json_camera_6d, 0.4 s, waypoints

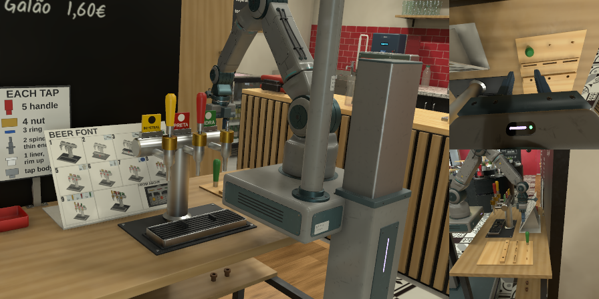R -22 -47 1710, -6 97 23, 78 -10 62, 42. Base. Camera 581, 6 -97 -24
{"arm": {"position": [-0.022, -0.047, 1.710], "rotation": [-0.621, -0.217, 0.753, 0.782, -0.100, 0.615], "gripper": 0.042}, "base": [0.000, 0.000, 0.000]}

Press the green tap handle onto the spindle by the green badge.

{"arm": {"position": [-0.021, -0.001, 1.750], "rotation": [-0.619, -0.221, 0.754, 0.784, -0.112, 0.611], "gripper": 0.042}, "base": [0.000, 0.000, -0.001]}
